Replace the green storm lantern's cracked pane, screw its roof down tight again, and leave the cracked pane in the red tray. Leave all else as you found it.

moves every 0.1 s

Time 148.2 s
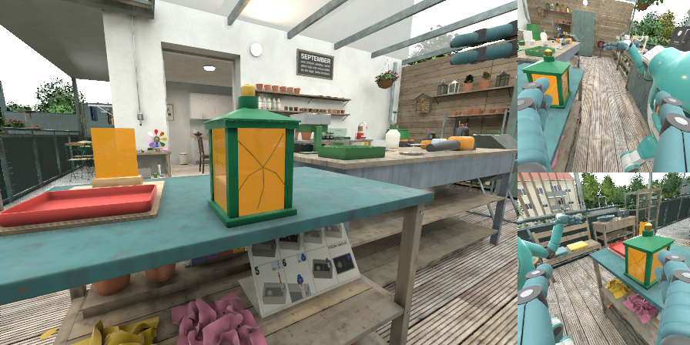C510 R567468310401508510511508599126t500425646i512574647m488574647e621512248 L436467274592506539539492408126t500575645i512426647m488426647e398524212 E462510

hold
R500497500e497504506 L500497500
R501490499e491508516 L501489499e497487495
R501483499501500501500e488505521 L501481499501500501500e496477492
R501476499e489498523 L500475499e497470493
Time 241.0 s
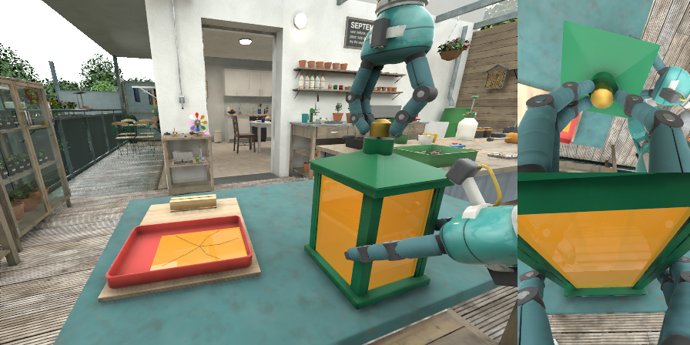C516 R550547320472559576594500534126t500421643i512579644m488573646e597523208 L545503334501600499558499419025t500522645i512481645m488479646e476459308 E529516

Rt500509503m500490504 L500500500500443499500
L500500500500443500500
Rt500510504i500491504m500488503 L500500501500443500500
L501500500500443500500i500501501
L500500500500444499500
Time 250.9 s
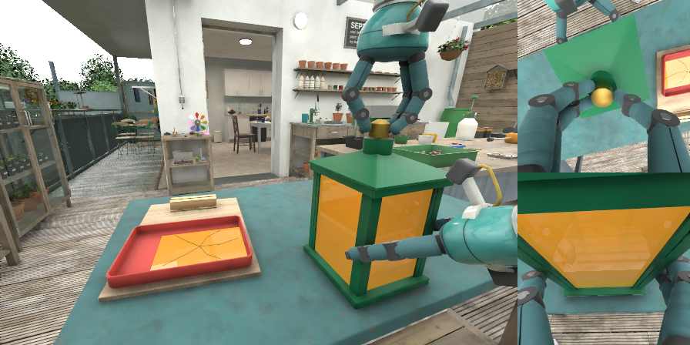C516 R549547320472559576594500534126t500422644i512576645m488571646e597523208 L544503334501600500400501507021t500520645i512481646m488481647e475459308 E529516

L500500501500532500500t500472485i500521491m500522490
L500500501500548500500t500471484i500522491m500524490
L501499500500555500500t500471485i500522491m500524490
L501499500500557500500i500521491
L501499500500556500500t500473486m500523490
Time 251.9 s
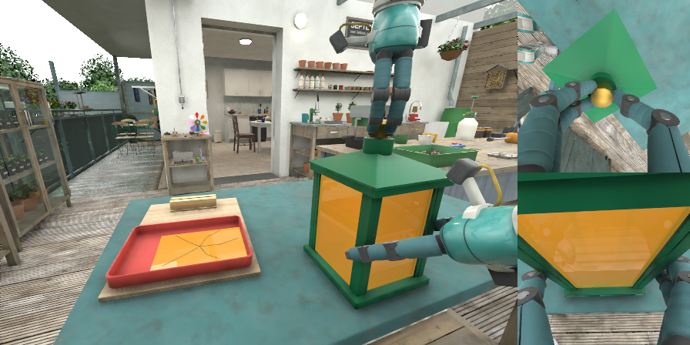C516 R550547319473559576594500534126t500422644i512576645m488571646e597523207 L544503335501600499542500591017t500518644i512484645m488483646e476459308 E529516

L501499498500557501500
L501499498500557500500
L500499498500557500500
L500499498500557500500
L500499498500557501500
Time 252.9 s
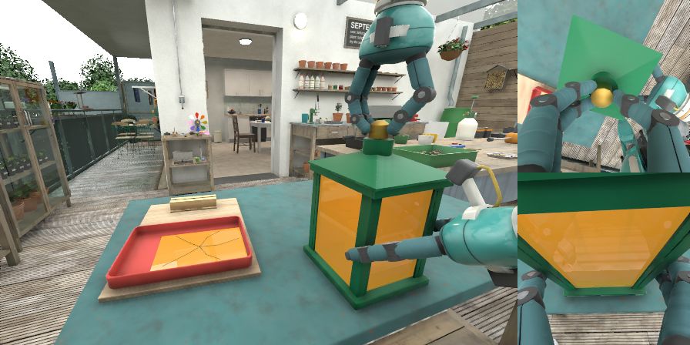C516 R549547319472559576594500534126t500422644i512576645m488571646e597523207 L544503334501600499552499415017t500518644i512484645m488483646e476459308 E529516

L499499500500557500500
L499499500500557500500
L499499500500557500500
L499499500500557500500
L499499500500557500500
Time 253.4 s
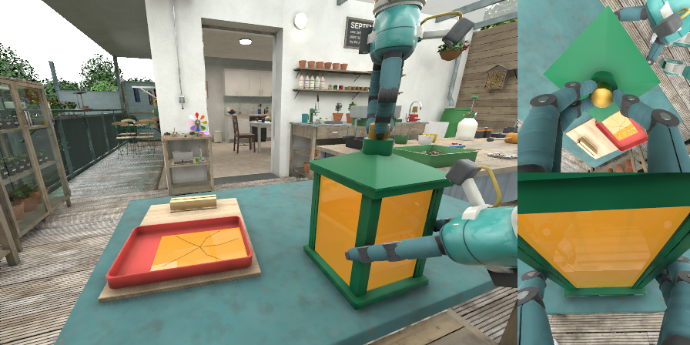C516 R549547320472559576594500534126t500422644i512576645m488571646e597523208 L544503334501600499449500414017t500518644i512484645m488483646e475459308 E529516

L499499501500552500500
L500499500500532500500
L500499500500512500500
Ri500496502m500486504
Lt500476489
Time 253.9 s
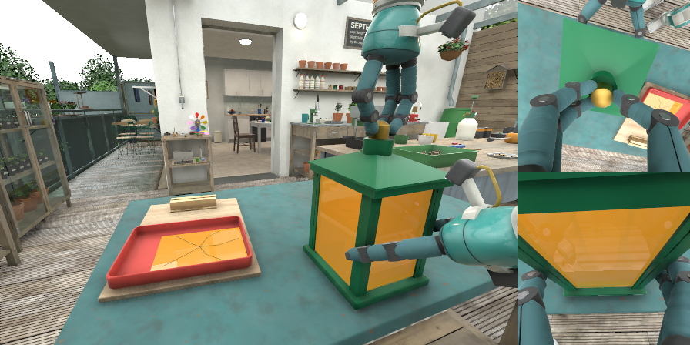C516 R549547320473559576594500534126t500422644i512577645m488571646e597523208 L544504334501600499414500450017t500518644i512484645m488483646e475459308 E529516

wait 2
L500498500
L500498499
Li500518493m500520492
hold
Lt500477489i500517493
Lt500478490m500520492
Lt500488496i500509497m500510497
L500498500500499500500t500499500i500501500m500501500
L500498500500496500500t500501500i500499500m500499500
L500499499500491500500t500502500i500498500m500498500
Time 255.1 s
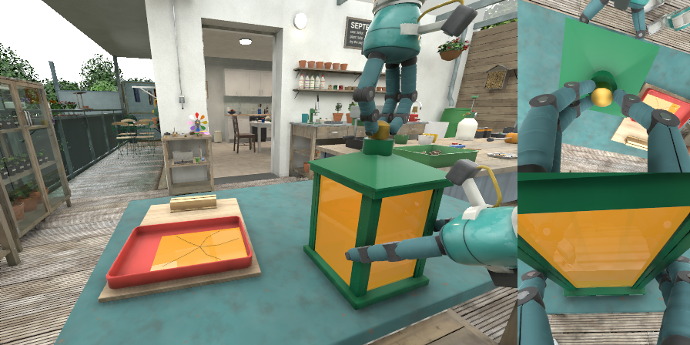C516 R549547319473559576594500534126t500422644i512577645m488571646e597523208 L544503334501600499416500446022t500520645i512482646m488481647e475458308 E529516

L500499499500478500500t500502499i500497499m500497499
L500500500500460500500t500502499e501503501
L500501500500448500500
L501501500500443500500t500501500i500498500m500499500
L501499501501443500500
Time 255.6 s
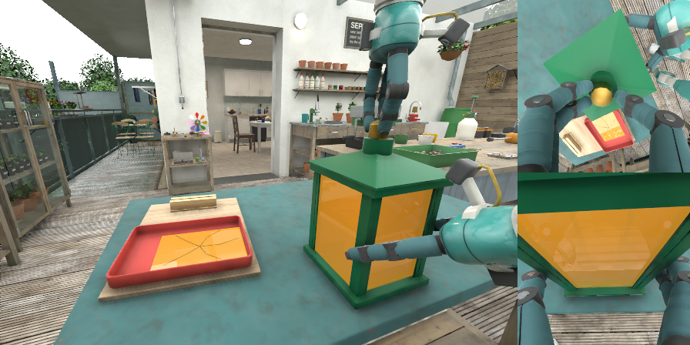C516 R549547319472559576594500534126t500422644i512577645m488571646e597523208 L544503334501600499486499401027t500522644i512479645m488478646e476459308 E529516

L501500500500443500500i500499501
L501500500500443500500t500501501i500499501
L501500500500443500500t500502501i500499501m500499501
L500500500500443499500
L500500501500443499500m500499500
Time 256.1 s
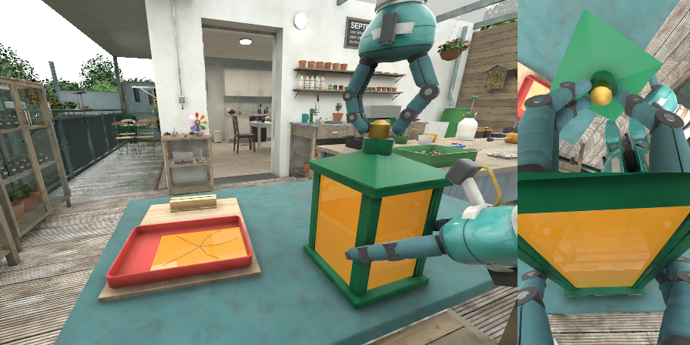C516 R549547320472559576594500534126t500422644i512577645m488571646e597523208 L544503334501600499581498441030t500524645i512477647m488477647e476458308 E529516

L500500501500443500500
L501499501500443500500
L500499501500443500500
L500500500500443500500
L500500500500443500500
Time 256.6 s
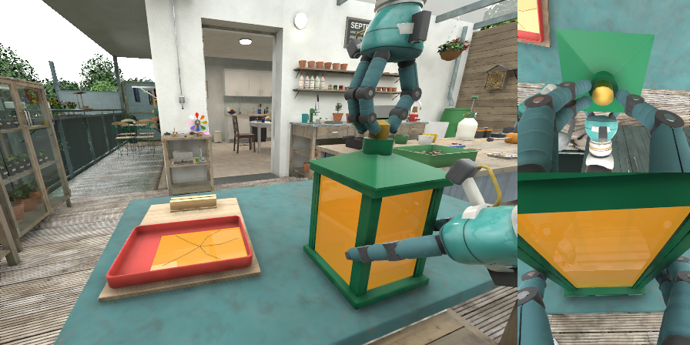C516 R549547320472559576594500534126t500422644i512577645m488571646e597523208 L545503334501600499590500544030t500524645i512477647m488477646e476458308 E529516

L500500500500443500500
L500500501500443500500
L499500501500443500500e500504501
L499500500500444499500
L499500500500443500500
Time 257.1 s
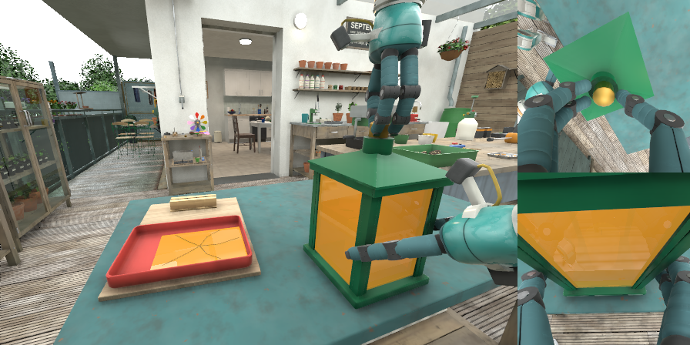C516 R549546320472559576594500534126t500422644i512577645m488571646e597523208 L544503335501600499504501600030t500524645i512477647m488477646e476459308 E529516

L500499500500443500500
L500500500500443500500
L499500500500443500500
L499500500500443499500
L500500499500443499500
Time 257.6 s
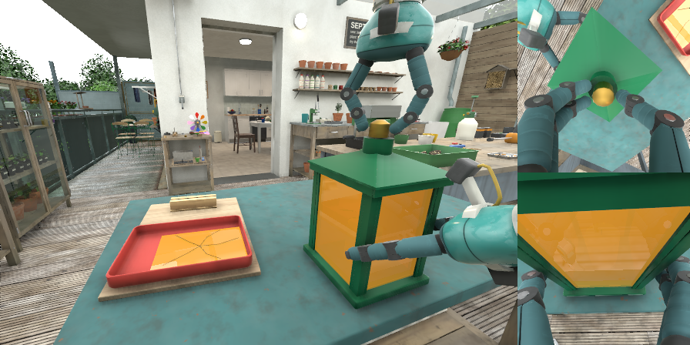C516 R549546320472559576594500534126t500422644i512577645m488571646e597523208 L544502334501600499414501551030t500524645i512477647m488477646e475459308 E529516

Rt500512504 L500500499500443500500
L500500500500456500500
L500500500500479500500
hold
L500500500
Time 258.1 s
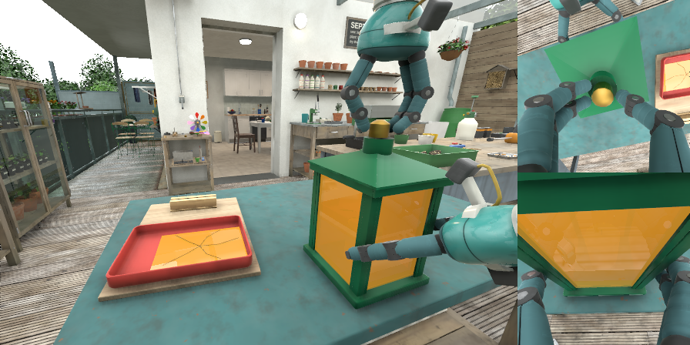C516 R549546320473559576594500534126t500423644i512577645m488571646e597523208 L544502334501600499400501501030t500524645i512477647m488477646e475459308 E529516

hold
hold
hold
L500501500
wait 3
Lt500496500i500505500m500505500
L499501501
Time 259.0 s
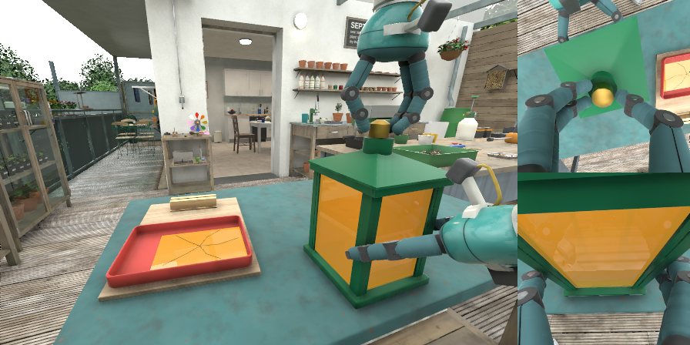C516 R549546320473559576594500534126t500423644i512577645m488571646e597523208 L544503334501600499400501502026t500522645i512479647m488479646e475459309 E529516

L499501501500501500500t500496500i500505500
L500500501500502500500t500497499i500503499
L500500500500507500500t500486494i500512495m500511496
L500500500500515500500t500476489i500520492m500519493
L500500501500532500500t500474488i500520492m500520492
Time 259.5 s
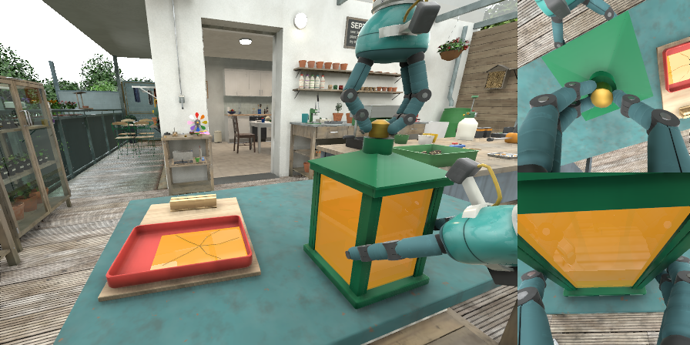C516 R549546320473559576594500534126t500423644i512577645m488571646e597523208 L544503334501600499402501520017t500518644i512484646m488483646e475459309 E529516

L501499501500548500500t500477489i500518493m500518493
L501499501500555500500t500481492i500515495m500515495
L501499500500556500500t500482492i500514495m500514495
L501499500500556500500t500483493
L501499500500557501500i500513495m500513495
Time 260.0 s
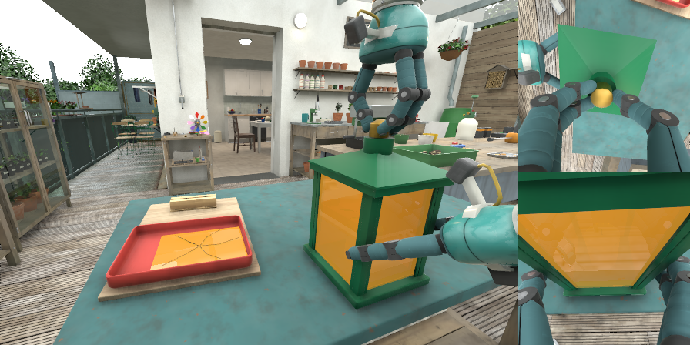C516 R550546319473559576594500534126t500423644i512577645m488571646e597523208 L544503335501600499468501595018t500518644i512483646m488483646e475459308 E529516

L501499499501557501500t500484493
L501499499500557500500t500484494i500512496
L501499499500557500500t500483493
L501499499500557500500t500481492i500514495m500514495
L500500499500557500500t500484494i500512496m500512496
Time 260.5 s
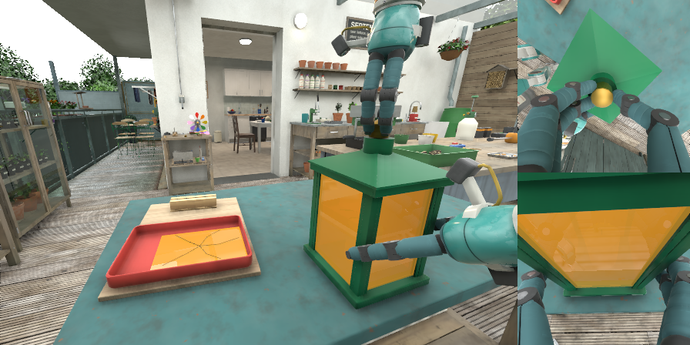C516 R549546319473559576594500534126t500423644i512577645m488571646e597523208 L544503335501600499568500573018t500518645i512483646m488483646e476458308 E529516

L500500499500557500500t500482492i500513495m500513495
L500499499500557500500t500485494i500511496m500511496
L500499499500556501500t500483493i500512496m500512495
L500500499500557501500t500481492i500514495m500514495
L499500499500557500500t500487495i500509497m500510497
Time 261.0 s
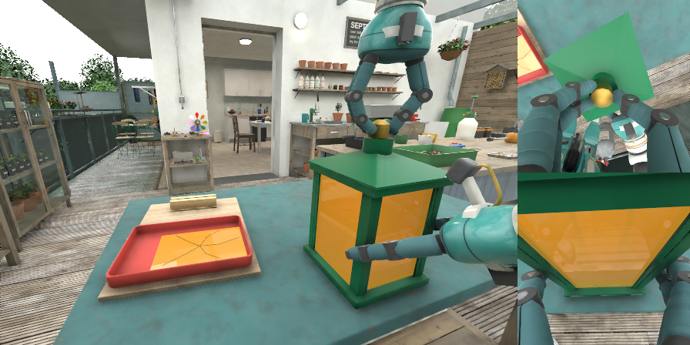C516 R549546319472559576594500534126t500423644i512577645m488571646e597523208 L545503334501600499597499474018t500518645i512483646m488483646e476458308 E529516

L499499499500557500500
L499500499500557500500m500510496
L499500499500556500500t500485493i500511496m500512495
L499500500500557501500t500488495i500509497m500509496
L499500500500557501500t500486494i500510496m500511496
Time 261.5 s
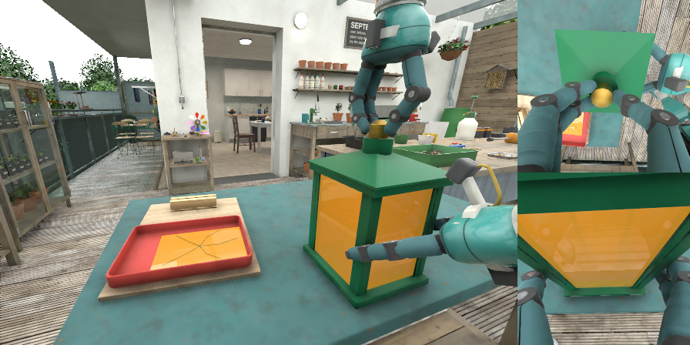C516 R549546320472559576594500534126t500423644i512577645m488571646e597523208 L544503334501600499522499402018t500518645i512483646m488482646e476458308 E529516

L499499500500556500500t500487495i500509497m500510497
L499499501500556500500i500510496m500511496
L499500501500557500500t500486495e500504500
L499500501500557500500
L499499501500553500500t500484493i500512496m500512495
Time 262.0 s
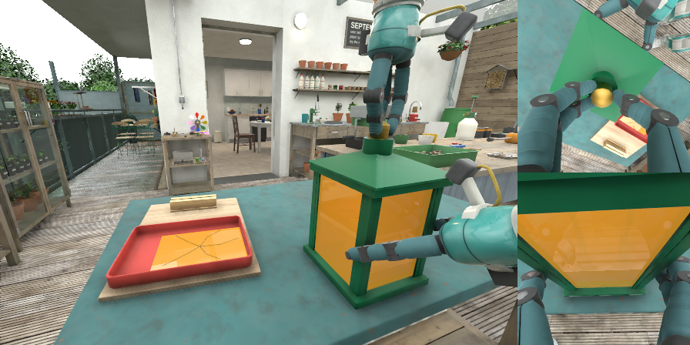C516 R549547320472559576594500534126t500423644i512577645m488571646e597523208 L544503334501600499425500434018t500518645i512483646m488483646e475459308 E529516

L499499500500533500500t500486494i500510497m500510496
L500499500t500487495
hold
L500499500501500500500m500511496
hold
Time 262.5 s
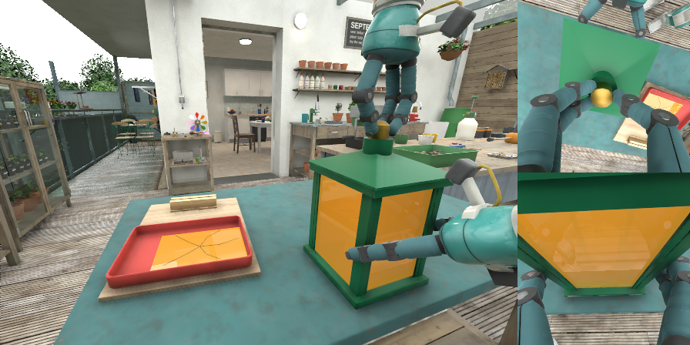C516 R549547320473559576594500534126t500423644i512577645m488571646e597523208 L544503334501600499414501449018t500518645i512483646m488482646e475459309 E529516

hold
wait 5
Lt500493497i500505498m500505498
Rt500512505 L500498500500498500500t500499500i500501500m500501500
L500498500500494500500t500501500i500499500m500499500
L500499500500487500500t500503500i500497500m500498500
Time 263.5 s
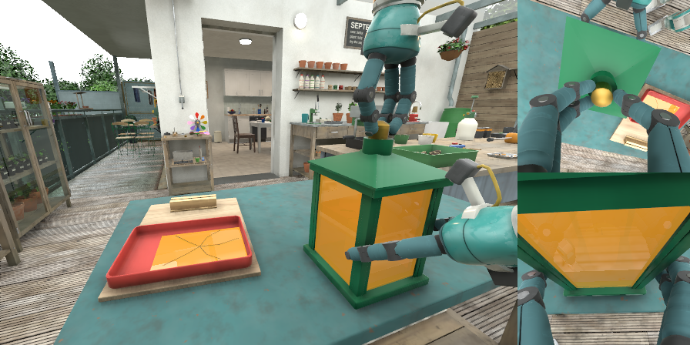C516 R549547320472559576594500534126t500423644i512577645m488571646e597523208 L544503334501600499418501443022t500520645i512481647m488480647e475459309 E529516

L500500500500470500500t500503500i500496500m500497500
L500500500500454500500
L500500499500448500500
L501500499500447500500t500501500i500498500m500499500
L501500500500446500500t500502500m500499500
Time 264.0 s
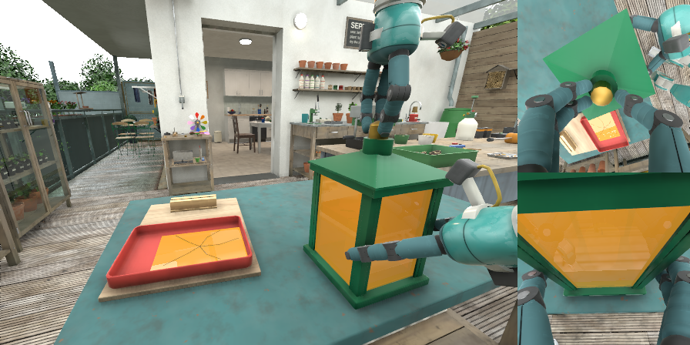C516 R549547320472559576594500534126t500423644i512577645m488571646e597523208 L544503334501600499492499400028t500523645i512478647m488478647e475459308 E529516

L501500500500446499500m500499500
L501500500500446499500m500499500
L500500501500446500500
L501500501500446500500
L501500500500446500500
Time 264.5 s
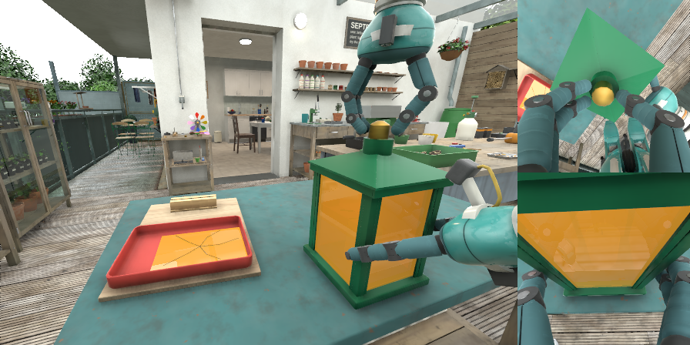C516 R549547320472559576594500534126t500423644i512577645m488571646e597523208 L544503334501600499581499442030t500524645i512477647m488477647e476459308 E529516

L500499500500446500500
L500499501500446499500
L500500501500446499500
L500500501500446500500
L500500501500446500500
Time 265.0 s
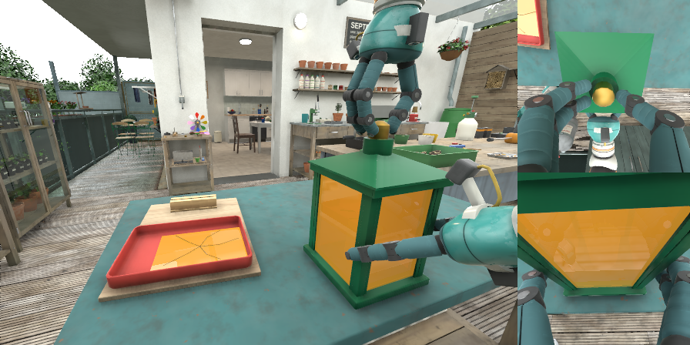C516 R549547320472559576594500534126t500423644i512577645m488571646e597523208 L544503335501600499592499540030t500524645i512477647m488477647e476458308 E529516

L500500500500445500500
L500500500500446500500e500504500
L500500500500446500500
L499500500500446500500
L499499500500450499500
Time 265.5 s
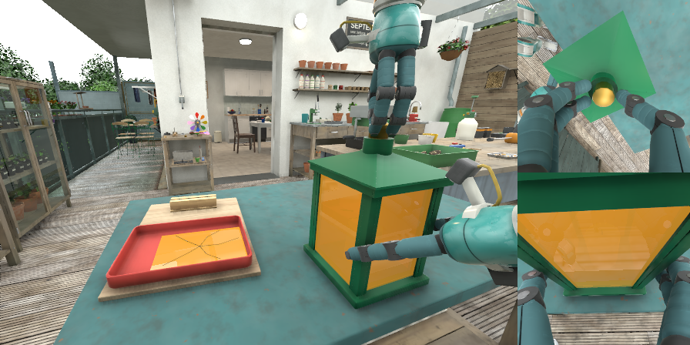C516 R549546319472559576594500534126t500423644i512577645m488571646e597523208 L544503335501600499513501599030t500524645i512477647m488477647e476459308 E529516

L500500501500469499500
L500501501500489500500
hold
hold
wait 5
L501501500t500496500i500505500m500505500
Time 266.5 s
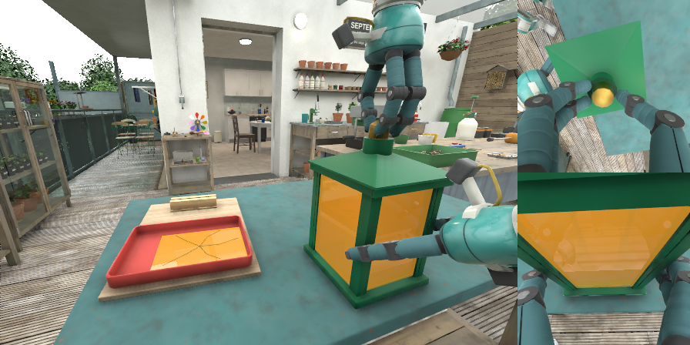C516 R549546320472559576594500534126t500423644i512577645m488571646e597523208 L544503335501600499495501600030t500524645i512477647m488477647e476459308 E529516

hold
L501501500500501500500t500496500i500505500m500505500
L500500500500502500500t500500501i500501500m500501500
L500500500500507500500t500491497i500506498m500507498
L500500500500514500500t500479491i500515494m500516494
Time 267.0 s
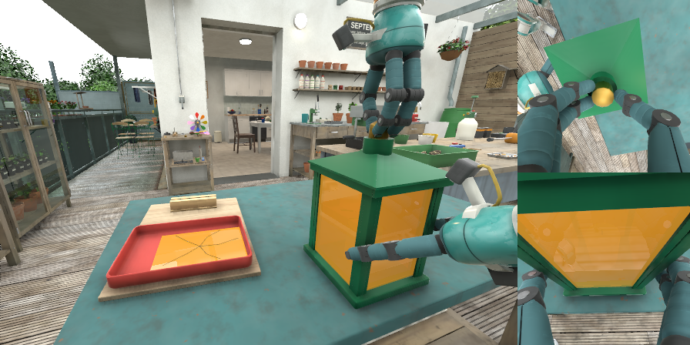C516 R549546320472559576594500534126t500423644i512577645m488571646e597523208 L544503335501600499500501600021t500520645i512482646m488482647e476459308 E529516

L500500500500530500500t500472485i500522490m500522490
L501500500500545501500t500476488i500519492m500519492
L501499500500551501500i500520492
L500499499500553500500t500482493i500516495m500514495
L500499499500554500500t500484494i500514496m500513496
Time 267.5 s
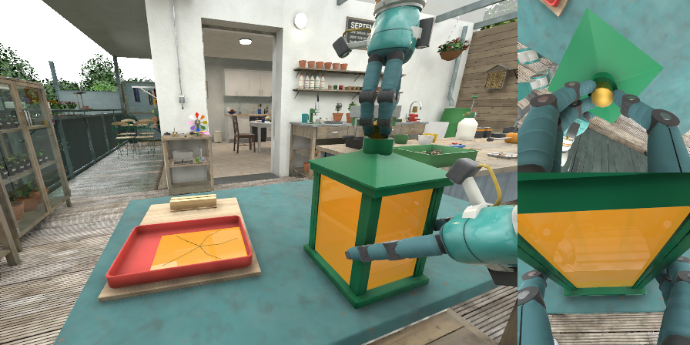C516 R549546320472559576594500534126t500422644i512577645m488571646e597523208 L545504335501600499572500570017t500518644i512483646m488484646e476459308 E529516

L500499499500553500500
L500500499500553500500i500513495m500512495
L500500499500553500500t500485494i500512496m500510496
L500500499500553500500t500486495i500511496m500509496
L500500499500553500500t500487496i500510497m500508497
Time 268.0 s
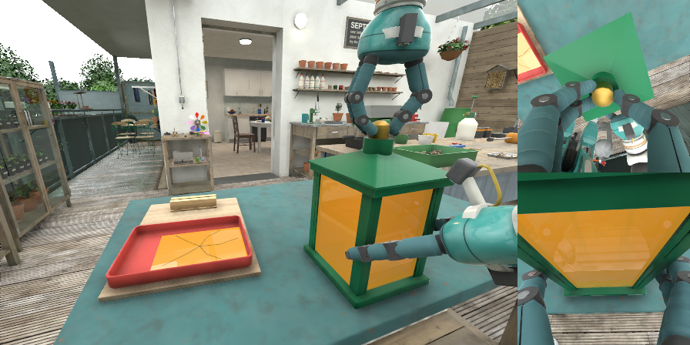C516 R549546319472559576594500534126t500422644i512577645m488571646e597523208 L544504334501600499597499477018t500519645i512483646m488484646e476459308 E529516

L500500499500553500500t500488496
L500500500500553500500i500509497
L500500500500553500500t500489496m500508497
L500500500500553500500t500490496i500509497
L500500500500553500500i500508497m500507498
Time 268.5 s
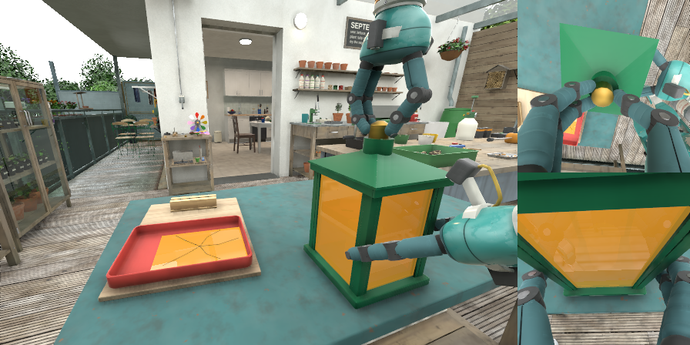C516 R550546320473559576594500534126t500423644i512577645m488571646e597523208 L544504334501600499532499405018t500519645i512482647m488484646e476459308 E529516

L500500500500553500500i500509497
L499499500500553501500t500489496i500510497m500507498
L500499500500553500500t500487495i500511496m500508497
L500499499500553500500i500512496
L500499499500550500500t500488496i500511496m500506498
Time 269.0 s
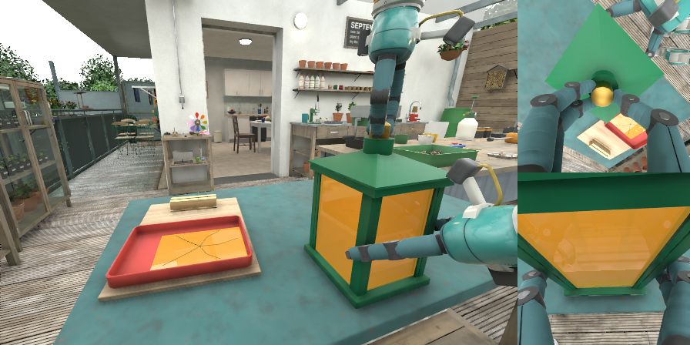C516 R550546319473559576594500533126t500423644i512577645m488571646e597523208 L544504334501600499438500422017t500518645i512482647m488485646e475459309 E529516

L501499499500531500500t500489496
L501499499500511500500t500490496i500510496m500505498
Lt500491496m500504498
hold
Rt500510504i500496502m500489503 Lt500494498i500508498m500503499
Rt500503501i500499500m500496501 Lt500498500i500503500m500501500
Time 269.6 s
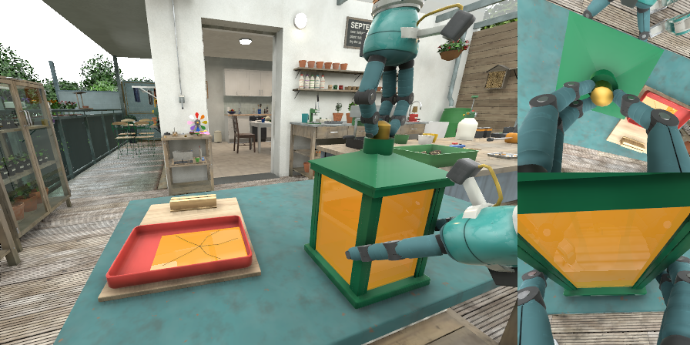C516 R550546319473559576594500533126t500422644i512578645m488571646e597523208 L544504335501600499419500442018t500518645i512481647m488485646e475458309 E529516

Rt500499500i500501500m500501500 L501498498500501500500t500501500i500499500m500499500
Rt500498499i500502499m500502500 Lt500502500i500498500m500498500
R501500499t500497498i500503498m500503500 L501497499500500500500t500503500i500497500m500497500
R503499493t500496498i500503498m500503500 L500488499t500504500i500496500m500496500
R506497484t500490493i500511492m500513492 L499478499t500511500i500489500m500486500
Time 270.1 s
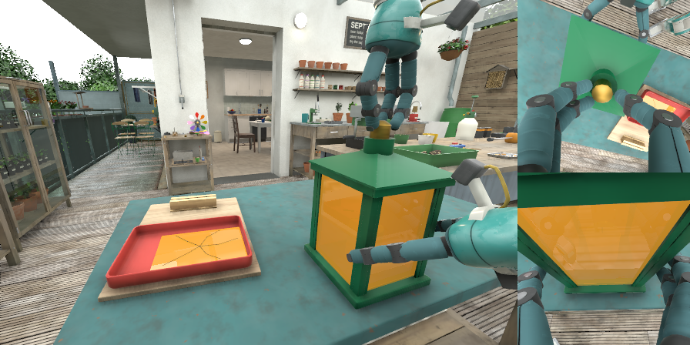C516 R550546317472559576594500534126t500417641i512582642m488577645e598523206 L544500334501600499418501442028t500523645i512477647m488480647e475457308 E529516

R509494475t500486490i500516489m500517488 L494472498t500517500i500484500m500480500
R511491470t500490492i500511493 L488471496m500484500
R512487468i500504497 L475475493
R511484467 L466481490m500497500e461488513
R510481470 L466487490e461485510
